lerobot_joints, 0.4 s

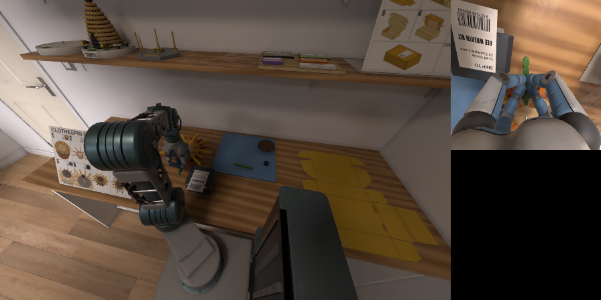R joints 35 39 -9 127 -2 62 -39, 275 -350 109, 1 0 -100, 84 -55 1, 9, tips 0 -13 158, 14 0 158, 0 14 158, -13 0 158. Torso joints 498. Base. Head -78 44. Camera -43 82 674, 15 -70 -69, -98 -21 0
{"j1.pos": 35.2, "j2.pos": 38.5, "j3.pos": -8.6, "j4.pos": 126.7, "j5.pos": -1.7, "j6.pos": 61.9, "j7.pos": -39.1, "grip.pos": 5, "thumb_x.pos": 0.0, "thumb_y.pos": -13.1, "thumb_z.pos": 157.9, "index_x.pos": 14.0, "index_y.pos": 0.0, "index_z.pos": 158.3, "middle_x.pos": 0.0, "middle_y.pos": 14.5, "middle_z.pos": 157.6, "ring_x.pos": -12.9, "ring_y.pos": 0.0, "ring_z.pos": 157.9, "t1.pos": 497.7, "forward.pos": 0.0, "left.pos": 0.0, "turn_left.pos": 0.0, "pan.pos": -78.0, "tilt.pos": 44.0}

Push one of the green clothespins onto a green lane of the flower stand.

{"j1.pos": 36.3, "j2.pos": 37.3, "j3.pos": -5.1, "j4.pos": 123.0, "j5.pos": -1.6, "j6.pos": 61.7, "j7.pos": -38.9, "grip.pos": 0, "thumb_x.pos": 0.0, "thumb_y.pos": -7.6, "thumb_z.pos": 154.8, "index_x.pos": 5.5, "index_y.pos": 0.0, "index_z.pos": 153.8, "middle_x.pos": 0.0, "middle_y.pos": 7.0, "middle_z.pos": 153.6, "ring_x.pos": -4.3, "ring_y.pos": 0.0, "ring_z.pos": 153.4, "t1.pos": 497.7, "forward.pos": -0.1, "left.pos": 0.0, "turn_left.pos": 0.0, "pan.pos": -77.9, "tilt.pos": 44.0}
